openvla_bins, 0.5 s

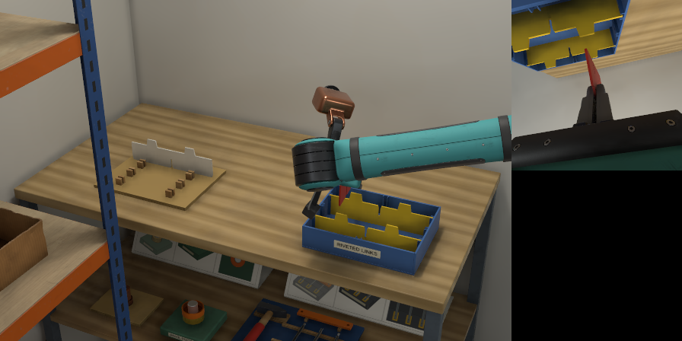R 180 10 1578, 32 9 94, -93 -18 33, 2. Camera 944, -2 -88 -48

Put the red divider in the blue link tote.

149 162 127 127 133 130 0
